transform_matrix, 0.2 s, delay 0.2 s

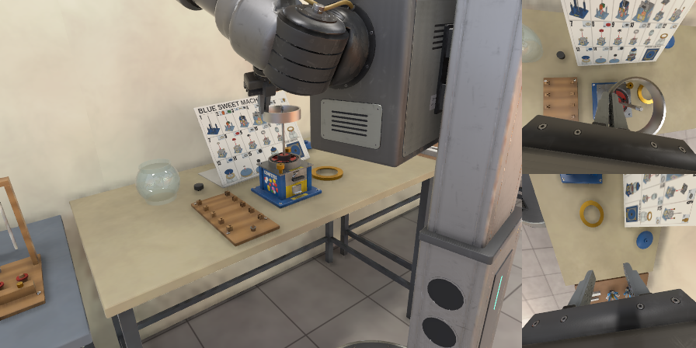R 426 -400 382, 19 -8 -98, 98 1 19, 51. L 484 -35 287, 41 -26 -87, -42 -90 7, 4. Base. Camera -277 669 497, 69 -62 -37, -68 -73 -7
right matrix: 0.006 0.981 0.193 0.426 0.997 0.010 -0.082 -0.400 -0.083 0.193 -0.978 0.382; gripper: 0.051
left matrix: 0.809 -0.421 0.411 0.484 -0.340 -0.904 -0.258 -0.035 0.480 0.069 -0.874 0.287; gripper: 0.004
base: 0.000 0.000 0.000

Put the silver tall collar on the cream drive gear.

right matrix: 0.006 0.981 0.195 0.425 0.997 0.010 -0.082 -0.401 -0.082 0.194 -0.977 0.382
left matrix: 0.809 -0.421 0.410 0.483 -0.336 -0.904 -0.265 -0.036 0.482 0.077 -0.873 0.226; gripper: 0.000
